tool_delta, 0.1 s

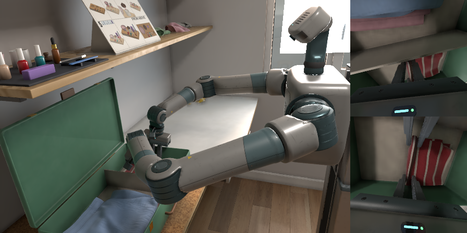R -142 701 1137, -12 99 5, -94 -13 32, 20. L -179 703 1027, -1 92 40, -94 -14 32, 20. Base. Camera 738, -2 38 93, 100 7 0

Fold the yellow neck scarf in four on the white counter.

R500491487501500500508 L495491488502500499508 B500500500
